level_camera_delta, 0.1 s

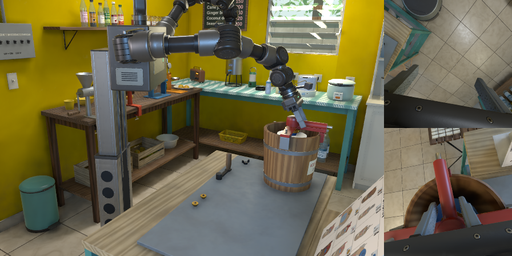R 455 358 1228, 44 86 -23, -47 1 -88, 42. L 221 114 1931, 0 100 0, 12 0 99, 110. Base. Camera 640, 0 30 95, 100 -1 0

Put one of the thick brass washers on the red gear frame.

R500491500500500500500 L500500500 B500500500
